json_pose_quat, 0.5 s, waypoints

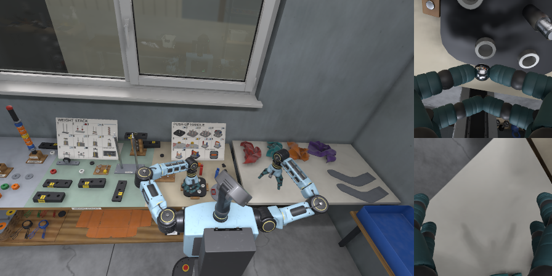R 378 -382 207, -1 0 -100, 65 76 -1, 112, tips 19 -66 131, 19 66 131, -19 66 131, -19 -66 131. L 409 104 47, -23 -6 -97, 27 -96 0, 11, tips 19 13 108, 19 -14 109, -19 -6 108, -19 6 108. Base. Camera -457 186 1236, 76 -12 -64, -7 -99 10
{"right": {"position": [0.378, -0.382, 0.207], "rotation": [0.003, -0.344, -0.939, 0.002], "gripper": 0.112, "thumb": [0.019, -0.066, 0.131], "index": [0.019, 0.066, 0.131], "middle": [-0.019, 0.066, 0.131], "ring": [-0.019, -0.066, 0.131]}, "left": {"position": [0.409, 0.104, 0.047], "rotation": [0.016, 0.983, 0.134, -0.121], "gripper": 0.011, "thumb": [0.019, 0.013, 0.108], "index": [0.019, -0.014, 0.109], "middle": [-0.019, -0.006, 0.108], "ring": [-0.019, 0.006, 0.108]}, "base": [0.000, 0.000, 0.000]}

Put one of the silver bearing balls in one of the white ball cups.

{"left": {"position": [0.407, 0.102, 0.039], "rotation": [0.015, 0.984, 0.129, -0.122], "gripper": 0.000, "thumb": [0.019, 0.011, 0.108], "index": [0.019, -0.011, 0.108], "middle": [-0.019, -0.005, 0.108], "ring": [-0.019, 0.005, 0.108]}}
